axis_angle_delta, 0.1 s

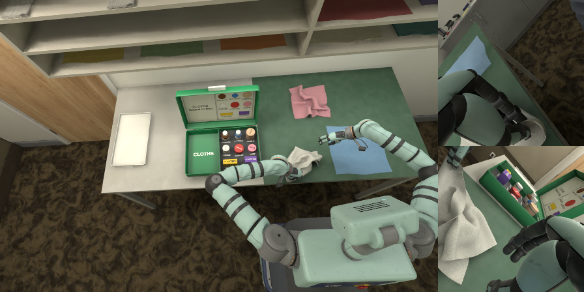R 554 -116 95, 3 22 -98, 12 97 22, 34, tips 12 16 104, 18 63 105, 3 63 105. L 394 66 57, 0 0 -100, 0 100 0, 0, tips 13 -26 104, 17 -37 104, 3 -37 105. Base. Camera 94 363 1209, 40 5 -92, -3 -100 -7

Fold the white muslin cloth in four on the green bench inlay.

right position: 0.6 0.5 2.1; rotation: -0.90 0.17 -0.41 5.5; gripper: 4.0; thumb: 0.0 -0.3 0.0; index: 0.0 0.2 0.0; middle: 0.0 0.2 0.0
left position: -0.3 0.2 0.0; rotation: 0.18 0.91 0.37 0.1; thumb: 0.3 -3.0 -1.3; index: -0.3 1.7 -1.0; middle: 0.1 0.8 -0.5
base: 0.0 0.0 0.0
